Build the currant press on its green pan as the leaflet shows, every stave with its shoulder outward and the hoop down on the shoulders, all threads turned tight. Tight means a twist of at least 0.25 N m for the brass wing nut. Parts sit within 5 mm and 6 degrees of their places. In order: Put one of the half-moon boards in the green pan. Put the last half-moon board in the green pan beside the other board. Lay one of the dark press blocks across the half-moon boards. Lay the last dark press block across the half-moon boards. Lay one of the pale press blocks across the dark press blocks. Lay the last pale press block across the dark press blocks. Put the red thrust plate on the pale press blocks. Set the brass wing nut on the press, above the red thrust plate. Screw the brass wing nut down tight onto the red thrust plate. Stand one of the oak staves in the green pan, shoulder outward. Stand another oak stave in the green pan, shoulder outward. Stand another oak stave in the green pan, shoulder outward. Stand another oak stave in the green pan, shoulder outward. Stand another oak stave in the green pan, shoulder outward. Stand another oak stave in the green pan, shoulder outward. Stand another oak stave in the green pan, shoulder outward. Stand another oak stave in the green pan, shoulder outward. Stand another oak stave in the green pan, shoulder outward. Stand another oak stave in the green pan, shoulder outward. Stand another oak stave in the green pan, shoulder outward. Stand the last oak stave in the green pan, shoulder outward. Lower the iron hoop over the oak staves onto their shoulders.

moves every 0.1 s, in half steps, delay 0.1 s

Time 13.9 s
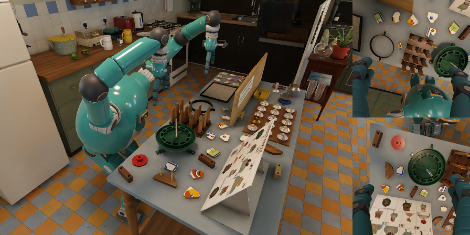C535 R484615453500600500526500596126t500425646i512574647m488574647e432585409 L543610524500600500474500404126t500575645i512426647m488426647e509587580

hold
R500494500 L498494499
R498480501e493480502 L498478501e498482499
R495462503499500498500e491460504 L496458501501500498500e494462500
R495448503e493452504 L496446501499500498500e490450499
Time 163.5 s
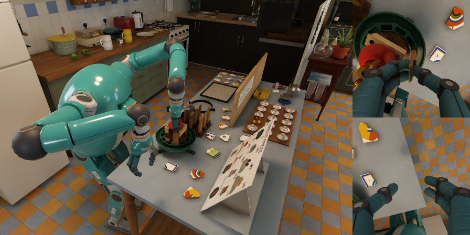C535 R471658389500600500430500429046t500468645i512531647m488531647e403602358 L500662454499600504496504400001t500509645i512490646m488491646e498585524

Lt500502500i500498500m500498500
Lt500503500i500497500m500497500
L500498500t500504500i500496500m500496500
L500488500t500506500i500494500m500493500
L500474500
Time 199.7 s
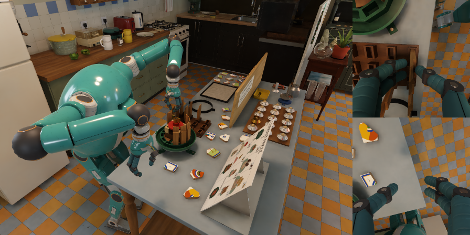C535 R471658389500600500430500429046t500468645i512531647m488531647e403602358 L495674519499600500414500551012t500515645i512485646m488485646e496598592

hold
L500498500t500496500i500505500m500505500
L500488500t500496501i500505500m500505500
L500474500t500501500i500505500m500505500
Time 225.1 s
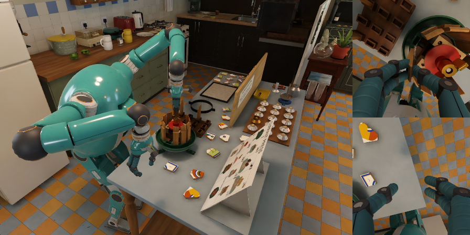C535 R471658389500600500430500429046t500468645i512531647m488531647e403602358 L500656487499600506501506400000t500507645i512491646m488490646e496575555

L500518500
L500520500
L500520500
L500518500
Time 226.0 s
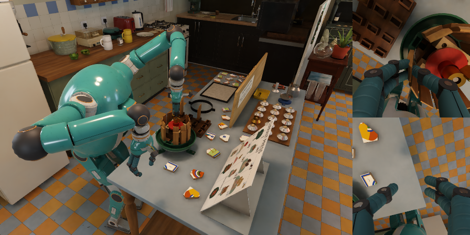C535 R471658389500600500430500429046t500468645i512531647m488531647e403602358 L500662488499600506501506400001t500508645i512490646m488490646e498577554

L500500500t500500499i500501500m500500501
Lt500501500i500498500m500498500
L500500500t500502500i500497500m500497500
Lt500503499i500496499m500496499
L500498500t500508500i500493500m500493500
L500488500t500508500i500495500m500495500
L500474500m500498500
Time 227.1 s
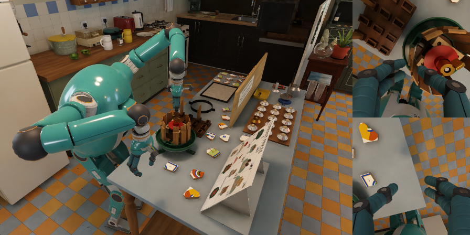C535 R471657389500600500430500429046t500468645i512531647m488531647e403602358 L501649488499600506504506400019t500518645i512483646m488483646e494572558

L560474567496452499500
L576494582497440497500
L582514590497434497500e491516566
L579530587497434497500e491518560
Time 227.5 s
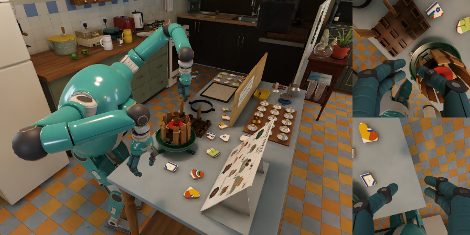C535 R471658389500600500430500429046t500468645i512531647m488531647e403602358 L513644501499600504536504407019t500518645i512483646m488483646e492573569

L576546584497438497500e498526551
L573558579496442499500e502532542
L563564570498450499500
L551570556498460499500
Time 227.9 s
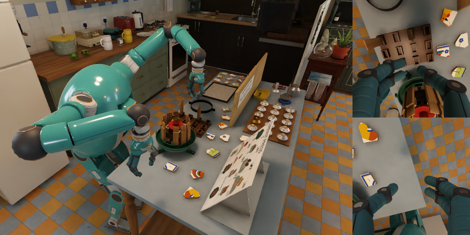C535 R471658389500600500430500429046t500468645i512531647m488531647e403602358 L531655521499600500578501437019t500518645i512483646m488483646e492580582

L530574532499476498500
L511576512501490498500
L502560501
L498538499
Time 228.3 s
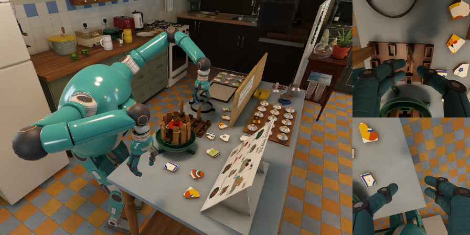C535 R471657389500600500430500429046t500468645i512531647m488531647e403602358 L537670527499600499586500450019t500518645i512483646m488483646e495585584

L498518499
hold
hold
hold
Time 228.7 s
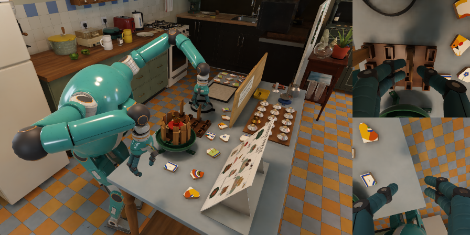C535 R471658389500600500430500429046t500468645i512531647m488531647e403602358 L537675527499600500586500450019t500518645i512483646m488483646e496587583

Lt500496500i500504500m500504500
hold
Lt500496500i500504500m500504500
Lt500496500i500504500m500504500
Lt500496500i500504500m500504500
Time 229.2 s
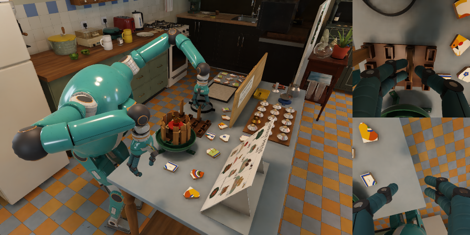C535 R471658389500600500430500429046t500468645i512531647m488531647e403602358 L537675527499600500586500450011t500514645i512486646m488487646e496587583

L500498500t500496500i500504500m500504500
L500488500t500496500i500505500m500504500
L498472499t500498500i500505500m500505500
L499450498500504500500t500497499i500503499m500503499e486480506
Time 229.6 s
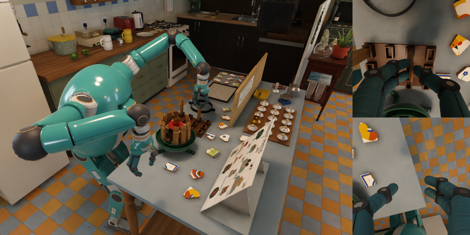C535 R471658389500600500430500429046t500468645i512531647m488531647e403602358 L537673527499600500586500450004t500511646i512490647m488490647e496587583

L494432492500510500500t500487493i500509495m500509495e483472501
L481424472501530498500t500478488i500515492m500515492e485470494
L467422449502554501500t500476486i500517491m500518491e491470481
L457418434504570501500i500517491e495468467
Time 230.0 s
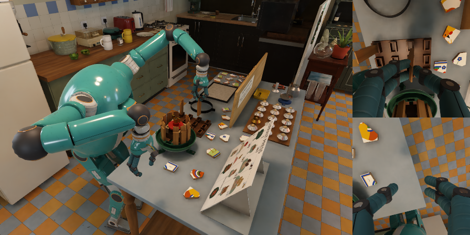C535 R471658389500600500430500429046t500468645i512531647m488531647e403602358 L534658523500600500577500436000t500509644i512492646m488492646e492582583

L451422426504580501500i500518491e497468460
L446442420504588501500
L443466415504592501500
L444504413504592501500
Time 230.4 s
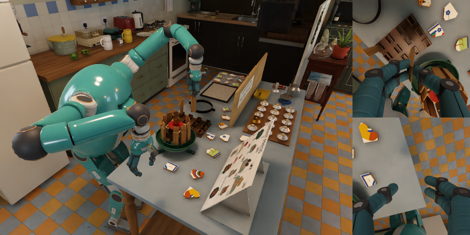C535 R471657389500600500430500429046t500468645i512531647m488531647e403602358 L523644507501600502525502403000t500509644i512492646m488492646e492575575

L445532416503590503500e523506434
L451544426503580503500e521510433
L459540438501566502500
L473534463501542502500
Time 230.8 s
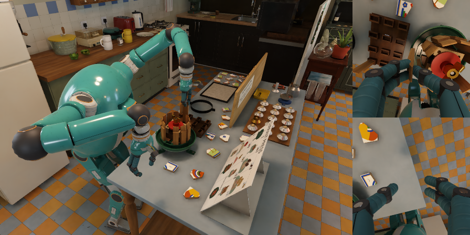C535 R471658389500600500430500429046t500468645i512531647m488531647e403602358 L510651488501600505458505410000t500509644i512492646m488492646e498577558

L488522482500520500500
L495514495
hold
hold
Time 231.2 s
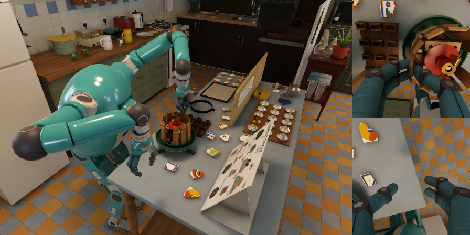C535 R471657389500600500430500429046t500468645i512531647m488531647e403602358 L508654486502600505449505414000t500509644i512492646m488492646e499578555

hold
L500508500500498500500
L500516500502496499500
L500518500
L501516498
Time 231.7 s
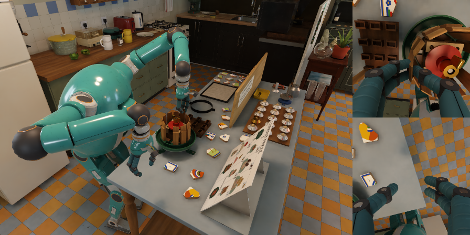C535 R471658389500600500430500429046t500468645i512531647m488531647e403602358 L508657486502600506451506413000t500509644i512492646m488492646e499579555

hold
hold
hold
L500506500
L500514500
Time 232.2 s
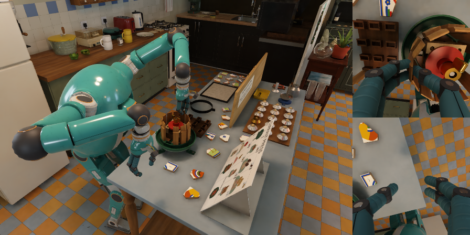C535 R471658389500600500430500429046t500468645i512531647m488531647e403602358 L508658486502600506451506413000t500509644i512492646m488492646e500580554

L500518500
L500516500
L500510500
hold
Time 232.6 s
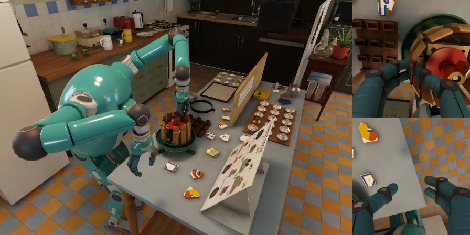C535 R471658389500600500430500429046t500468645i512531647m488531647e403602358 L508661486502600506451506413000t500509644i512492646m488492646e501581554

hold
Lt500483492i500513494m500514494
L500498500t500494497i500505498m500505498
Lt500501500i500499500m500499500
Lt500502500i500498500m500498500
Lt500503500i500497500m500497500
L500498500t500504500i500496500m500496500
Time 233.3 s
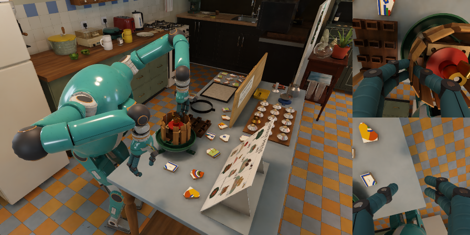C535 R471658389500600500430500429046t500468645i512531647m488531647e403602358 L508662486502600506451506413005t500512645i512489646m488489646e501581554

L500490500t500506500i500494500m500494500
L500478500
L499458502m500496500
L500446506500504500500t500502500i500498500e484476512
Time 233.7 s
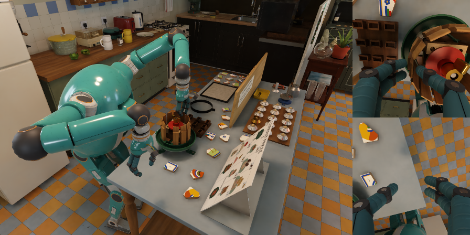C535 R471658389500600500430500429046t500468645i512531647m488531647e403602358 L508658486502600506451506413016t500517645i512484646m488484646e500580554

L500454523499518502500e486482527
L502472544499536502500e492498550
L502496571499556504500e495514576
L503514592500572506500e494528594
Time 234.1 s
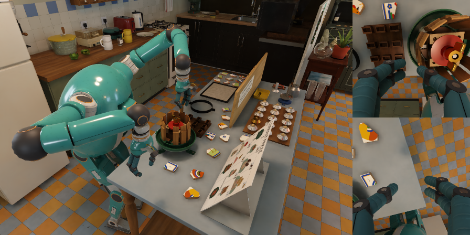C535 R471658389500600500430500429046t500468645i512531647m488531647e403602358 L509650492503600505435505424019t500518645i512483646m488483646e497577561

L504520603500582506500e485532604
L502522609498586506500e475538609
L502522611499588504500e463536608
L504522611499588504500
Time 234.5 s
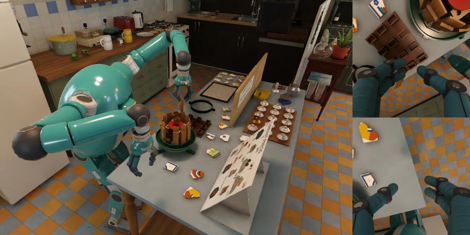C535 R471657389500600500430500429046t500468645i512531647m488531647e402602358 L509655518501600502401501483019t500518645i512483646m488483646e492586589

L503522607499586504500
L502522601499582504500
L502534580499566502500
L501546556499548502500
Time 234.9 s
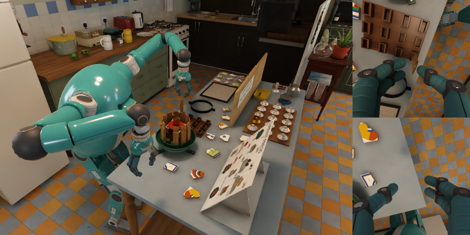C535 R471657389500600500430500429046t500468645i512531647m488531647e403602358 L510659538500600500407500536019t500518645i512483646m488483646e483593605

L500558529500526500500
L502564509500508500500
L500552500
L501532498
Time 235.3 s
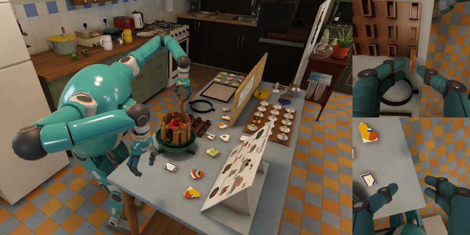C535 R471658389500600500430500429046t500468645i512531647m488531647e403602358 L510672543499600500414499550019t500518645i512483646m488483646e479598610

L501514498e504496495
L500504500
hold
hold
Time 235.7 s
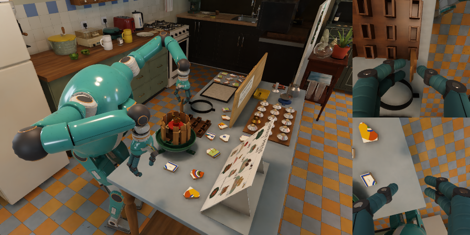C535 R471657389500600500430500429046t500468645i512531647m488531647e403602358 L510675543499600500414499550019t500518645i512483646m488483646e480598609

Lt500497500i500503500m500504500
L499498502i500504500
Lt500496500i500504500m500504500
L498500499501502498500t500496500i500504500m500505500
Li500504500
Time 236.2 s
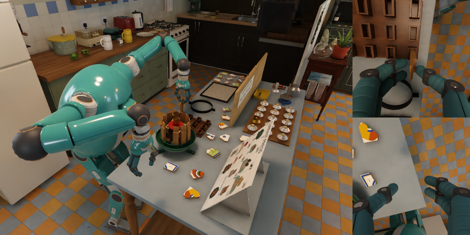C535 R471658389500600500430500429046t500468645i512531647m488531647e403602358 L510674543499600500414500550011t500515645i512486646m488486646e480598610

L500498500500500500500t500496500i500504500m500505500
L500488500i500504500m500505500
L500474500t500496501i500504500m500505500
L500452500t500501500i500502500m500501500
